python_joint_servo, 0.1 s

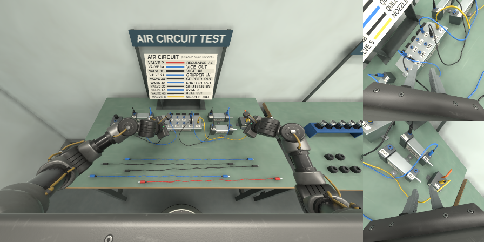R joints 16 31 -4 99 -59 -58 14, 587 -376 146, 61 0 -79, 66 -55 51, 28. L joints 38 25 -55 99 -42 -52 35, 581 80 146, 57 -34 -75, -80 -41 -43, 30. Torso joints 936. Base. Head 0 52. Camera 126 1 775, 62 0 -78, 0 -100 0
right.servo_j([0.285, 0.541, -0.065, 1.722, -1.027, -1.017, 0.248])
right.gripper.move(0.028)
left.servo_j([0.668, 0.444, -0.966, 1.731, -0.734, -0.905, 0.617])
left.gripper.move(0.030)
torso.move(0.936)
base.move(0.000, 0.000, 0.000)
head.move(0.001, 0.900)

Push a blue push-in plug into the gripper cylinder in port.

right.servo_j([0.222, 0.611, -0.232, 1.807, -0.879, -1.160, 0.002])
left.servo_j([0.646, 0.578, -1.129, 1.837, -0.557, -1.006, 0.305])
